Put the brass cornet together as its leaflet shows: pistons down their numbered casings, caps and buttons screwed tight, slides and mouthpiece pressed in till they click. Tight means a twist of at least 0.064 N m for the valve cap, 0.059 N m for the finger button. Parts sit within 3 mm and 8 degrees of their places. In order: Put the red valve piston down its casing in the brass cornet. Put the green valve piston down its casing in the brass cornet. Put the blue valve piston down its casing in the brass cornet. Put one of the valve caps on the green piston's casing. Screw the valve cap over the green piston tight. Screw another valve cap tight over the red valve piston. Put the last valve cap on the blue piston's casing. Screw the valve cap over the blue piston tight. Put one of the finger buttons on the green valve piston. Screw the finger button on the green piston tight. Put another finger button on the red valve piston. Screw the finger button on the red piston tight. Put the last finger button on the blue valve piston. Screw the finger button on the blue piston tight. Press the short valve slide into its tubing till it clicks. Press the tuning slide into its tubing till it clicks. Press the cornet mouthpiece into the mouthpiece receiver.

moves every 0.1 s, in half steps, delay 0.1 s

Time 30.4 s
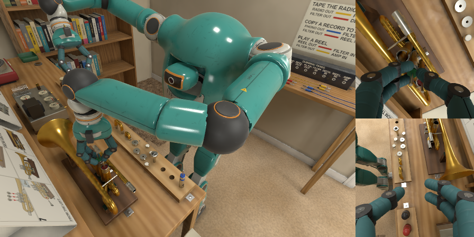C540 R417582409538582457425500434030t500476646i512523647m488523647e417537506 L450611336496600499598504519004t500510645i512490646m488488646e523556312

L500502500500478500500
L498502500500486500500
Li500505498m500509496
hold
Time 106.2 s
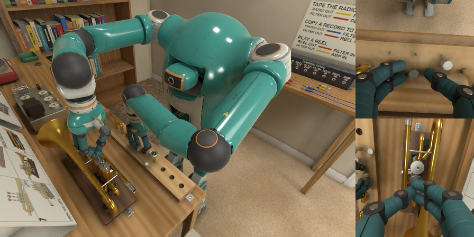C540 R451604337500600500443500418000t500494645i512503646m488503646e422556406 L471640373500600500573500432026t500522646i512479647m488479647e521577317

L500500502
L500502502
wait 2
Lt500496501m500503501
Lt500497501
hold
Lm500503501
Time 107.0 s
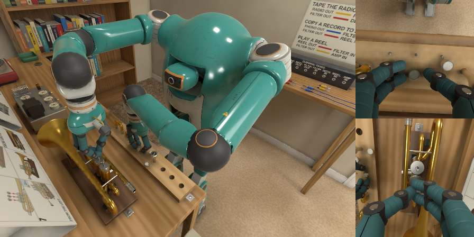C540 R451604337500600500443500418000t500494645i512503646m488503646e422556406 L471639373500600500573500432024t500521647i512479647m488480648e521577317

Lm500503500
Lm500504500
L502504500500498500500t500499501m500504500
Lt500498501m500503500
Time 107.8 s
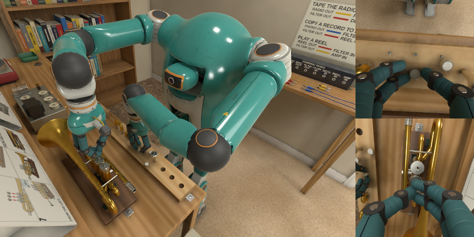C540 R451604337500600500443500418000t500494645i512503646m488503646e422556406 L471639373500600500574500432019t500518647i512479647m488485648e521577317

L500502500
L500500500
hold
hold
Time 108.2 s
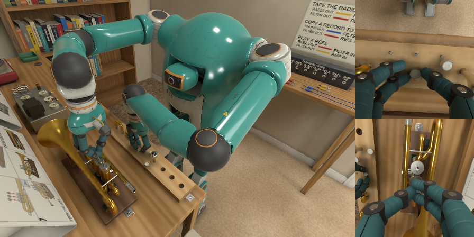C540 R451604337500600500443500418000t500494645i512503646m488503646e422556406 L471639373500600500574500432018t500518648i512479647m488486648e521577317

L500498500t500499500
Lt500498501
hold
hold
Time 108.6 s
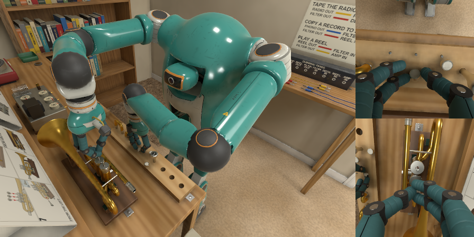C540 R451604337500600500443500418000t500494645i512503646m488503646e422556406 L471639373500600500574500432018t500517648i512479647m488486648e521577317

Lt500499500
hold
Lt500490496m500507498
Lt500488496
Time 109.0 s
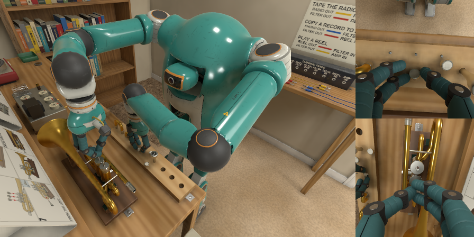C540 R451604337500600500443500418000t500494645i512503646m488503646e422556406 L471639373500600500574501432017t500516649i512479647m488486648e521576317

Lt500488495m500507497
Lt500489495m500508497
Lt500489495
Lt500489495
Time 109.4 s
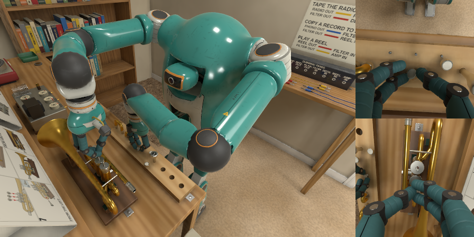C540 R451604337500600500443500418000t500494645i512503646m488503646e422556406 L471639373500600500574501432011t500510646i512479647m488484649e521576317

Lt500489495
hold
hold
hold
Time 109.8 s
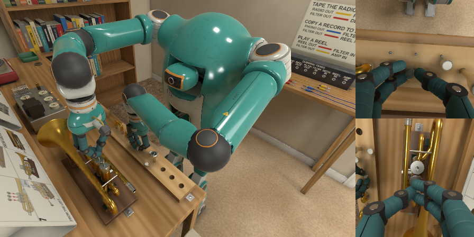C540 R451604337500600500443500418000t500494645i512503646m488503646e422556406 L471639373500600500574501432010t500507645i512479647m488482649e521576317

L500476500
L500450500
L504426493
L509418487
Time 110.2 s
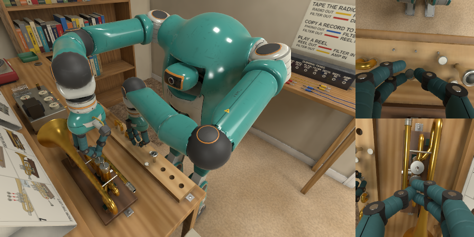C540 R451604337500600500443500418000t500494645i512503646m488503646e422556406 L471632373499600500573501432010t500507645i512479647m488481649e521574317

L514438482509488504500
L517466477518476506500
L520482472520472507500
L520486472521472509500
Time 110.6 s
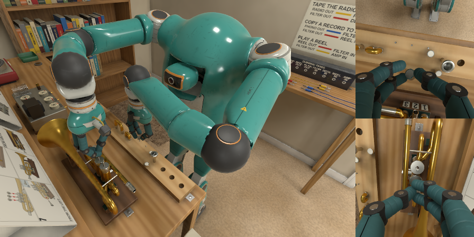C540 R451604337500600500443500418000t500494645i512503646m488503646e422556406 L474620369495600508580509441010t500507645i512479647m488481649e527568311

L522488472523472509500
L525492469523470509500
L525496467521470509500
L525500469521472509500
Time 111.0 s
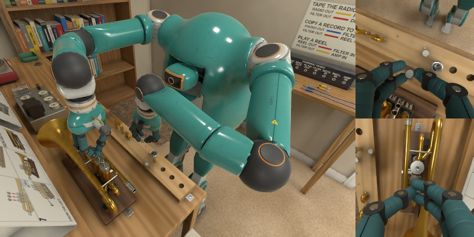C540 R451604337500600500443500418000t500494645i512503646m488503646e422556406 L479618363485596522590523462010t500507645i512479647m488481649e543571304

L526504471523472509500
L526508471523470509500
L526512473523470509500
L527516475521470509500
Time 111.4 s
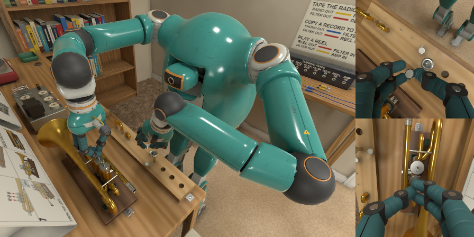C540 R451604337500600500443500418000t500494645i512503646m488503646e422556406 L485619356472590533593533487010t500507645i512479647m488481649e563574300

L525520477521472509500
L525524477523472509500
L526528479523470511500
L526532479521470511500
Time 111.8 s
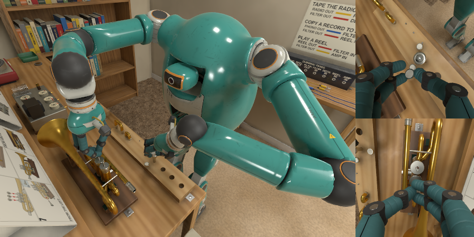C540 R451604337500600500443500418000t500494645i512503646m488503646e422556406 L490623352458582540591540513010t500507645i512479647m488481649e582577302

L526534479521472509500
L526534481521472509500
L524532482518472508500
L521530484518476508500
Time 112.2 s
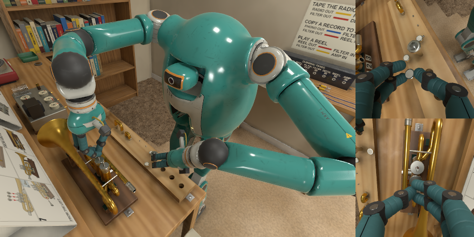C540 R451604337500600500443500418000t500494645i512503646m488503646e422556406 L495630347444572541582542539010t500507645i512479647m488481649e599579307

L516524488514482507500
L512516491509486504500
L505508497505492503500
hold
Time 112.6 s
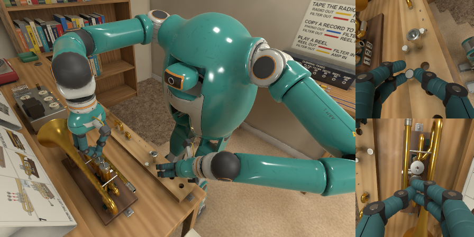C540 R451604337500600500443500418000t500494645i512503646m488503646e422556406 L498634345436566540575541552010t500507645i512479647m488481649e608580311

hold
hold
L500502500
L500508500
L500512500
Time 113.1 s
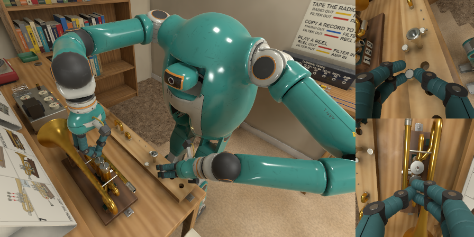C540 R451604337500600500443500418000t500494645i512503646m488503646e422556406 L498635345435565540574541553010t500507645i512479647m488481649e608580312

L500512500
L500510500
L500510500
L500510500
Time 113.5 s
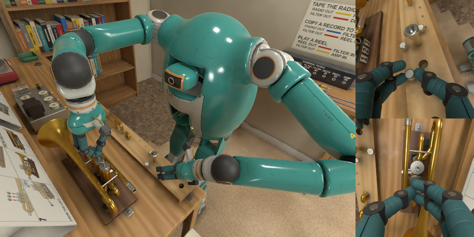C540 R451604337500600500443500418000t500494645i512503646m488503646e422556406 L498637345436565540574541553010t500507645i512479647m488481649e608582312

L500508500
L500506500
L500506500
hold
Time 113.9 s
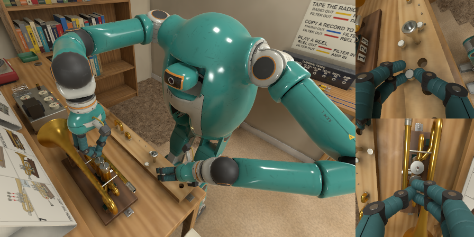C540 R451604337500600500443500418000t500494645i512503646m488503646e422556406 L498639345436565540574541553010t500507645i512479647m488481649e608583313

L500504500
hold
L500502500
L500502500
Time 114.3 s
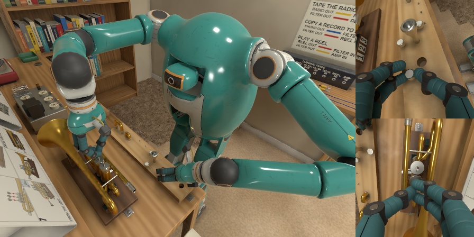C540 R451604337500600500443500418000t500494645i512503646m488503646e422556406 L498640345436565540574541553010t500507645i512479647m488481649e608583313

L500504500
hold
L500500500
Lt500502501
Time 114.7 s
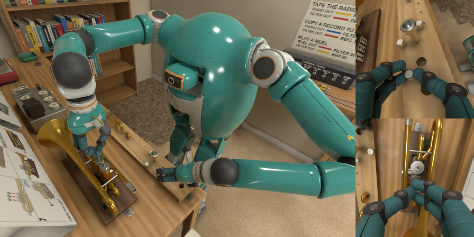C540 R451604337500600500443500418000t500494645i512503646m488503646e422556406 L498640345436565540574541553009t500506644i512479647m488481649e608584313

Lt500503501
Lt500504502
Lt500503501
hold
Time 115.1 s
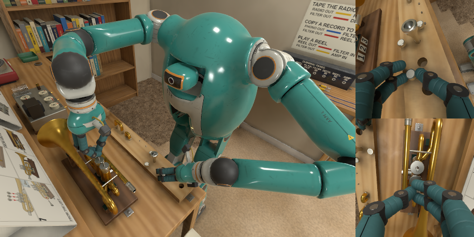C540 R451604337500600500443500418000t500494645i512503646m488503646e422556406 L498639345435565540574541553011t500509645i512479647m488483649e608583313

Lt500503499m500496500
Lm500497500
Lt500503499m500497499
L502502500t500504499m500497499
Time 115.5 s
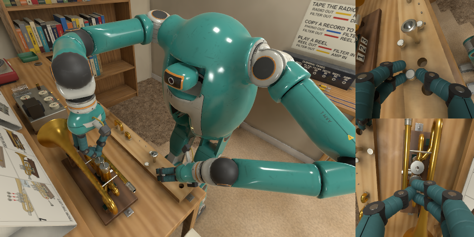C540 R451604337500600500443500418000t500494645i512503646m488503646e422556406 L498640345435565540574541553013t500510644i512479647m488480649e608583313

Lm500496499
Lt500505500m500495501
Lt500508502m500497501
Lt500510503m500499501
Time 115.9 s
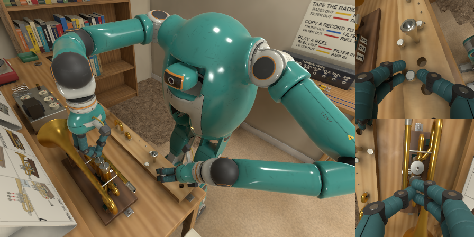C540 R451604337500600500443500418000t500494645i512503646m488503646e422556406 L498640345435565540574541553017t500512642i512479647m488476648e608583313

Lt500511504
Lt500511504
Lt500511503
Lt500511503
Lt500511503
Rt500501500i500500499m500499500 L503496503t500511503
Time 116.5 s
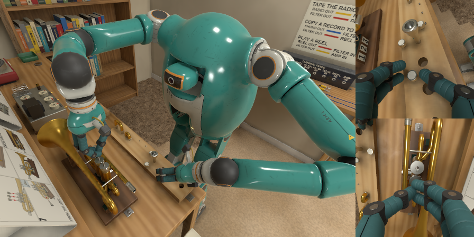C540 R451604337500600500443500418000t500494645i512503646m488503646e422556406 L498639345435565540574541553021t500515643i512479647m488476649e608583313

Rt500496500i500505500m500505500 L502474501t500511503
Rt500489501i500513501m500512501 L505450497501500498500t500511503
Rt500486501i500515501m500516501 L515432484505496497500t500502501m500500499
R507496502m500513500 L530428470511490493500t500497500m500498499
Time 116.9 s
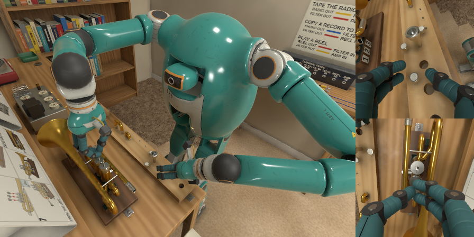C540 R451604337500600500443500418000t500491645i512507646m488507646e422556406 L499634345436565540575540553031t500526646i512479647m488476649e609579312

R523488509t500494500i500507500 L547432451516486490500t500494499m500497499
R546484509 L559436438520484489500t500495499m500498499
R568492501500504500500m500501500 L561436433520482489500m500499499e547416530
R583502494500506500500 L560438435520482489500m500500499e546432534
